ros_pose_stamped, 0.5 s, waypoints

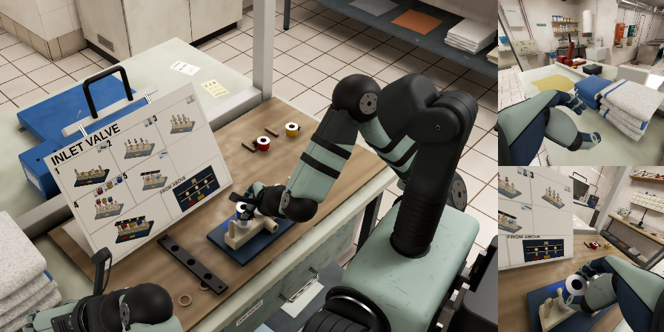R 443 -40 125, 44 19 -88, 43 -90 2, 29, tips 13 18 104, 20 59 105, 5 59 105, -9 36 47. L 480 441 268, 63 -31 -71, -45 -89 0, 44, tips 13 -11 104, 19 -67 105, 5 -68 105, -8 -33 56. Camera -71 648 1060, 43 -59 -68, -81 -59 0
right_pose: {position: {x: 0.4428, y: -0.0399, z: 0.1248}, orientation: {x: -0.944, y: -0.217, z: -0.244, w: 0.044}}
right_gripper: {position: 0.0289}
right_thumb: {thumb_x: 0.0130, thumb_y: 0.0179, thumb_z: 0.1042}
right_index: {index_x: 0.0198, index_y: 0.0594, index_z: 0.1053}
right_middle: {middle_x: 0.0050, middle_y: 0.0594, middle_z: 0.1054}
right_ring: {ring_x: -0.0088, ring_y: 0.0359, ring_z: 0.0473}
left_pose: {position: {x: 0.4804, y: 0.4412, z: 0.2682}, orientation: {x: 0.901, y: -0.213, z: 0.369, w: 0.087}}
left_gripper: {position: 0.0442}
left_thumb: {thumb_x: 0.0130, thumb_y: -0.0108, thumb_z: 0.1041}
left_index: {index_x: 0.0194, index_y: -0.0674, index_z: 0.1052}
left_middle: {middle_x: 0.0055, middle_y: -0.0677, middle_z: 0.1052}
left_ring: {ring_x: -0.0082, ring_y: -0.0335, ring_z: 0.0556}

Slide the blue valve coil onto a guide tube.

right_pose: {position: {x: 0.4434, y: -0.0401, z: 0.1001}, orientation: {x: -0.944, y: -0.217, z: -0.244, w: 0.044}}
right_gripper: {position: 0.0143}
right_thumb: {thumb_x: 0.0137, thumb_y: 0.0315, thumb_z: 0.1014}
right_index: {index_x: 0.0190, index_y: 0.0529, index_z: 0.1041}
right_middle: {middle_x: 0.0049, middle_y: 0.0517, middle_z: 0.1031}
right_ring: {ring_x: -0.0088, ring_y: 0.0355, ring_z: 0.0480}
left_pose: {position: {x: 0.4804, y: 0.4408, z: 0.2680}, orientation: {x: 0.901, y: -0.214, z: 0.368, w: 0.087}}
left_gripper: {position: 0.0443}
left_thumb: {thumb_x: 0.0133, thumb_y: -0.0103, thumb_z: 0.1041}
left_index: {index_x: 0.0194, index_y: -0.0673, index_z: 0.1052}
left_middle: {middle_x: 0.0055, middle_y: -0.0676, middle_z: 0.1052}
left_ring: {ring_x: -0.0082, ring_y: -0.0335, ring_z: 0.0557}
